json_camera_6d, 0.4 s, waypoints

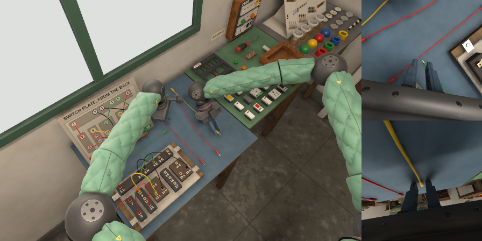R 168 45 1160, 45 83 33, 76 -55 35, 17. L -57 0 1114, 22 54 81, -19 84 -51, 17. Base. Camera 1028, 2 -52 -86
{"right": {"position": [0.168, 0.045, 1.160], "rotation": [-0.472, -0.093, 0.876, 0.758, -0.551, 0.350], "gripper": 0.017}, "left": {"position": [-0.057, 0.000, 1.114], "rotation": [0.956, 0.045, -0.290, -0.194, 0.839, -0.509], "gripper": 0.017}, "base": [0.000, 0.000, 0.000]}

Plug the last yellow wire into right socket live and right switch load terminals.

{"right": {"position": [0.168, 0.046, 1.161], "rotation": [-0.472, -0.095, 0.876, 0.758, -0.552, 0.348], "gripper": 0.000}, "left": {"position": [-0.057, 0.000, 1.114], "rotation": [0.956, 0.045, -0.290, -0.194, 0.838, -0.510], "gripper": 0.017}, "base": [0.000, 0.000, 0.000]}
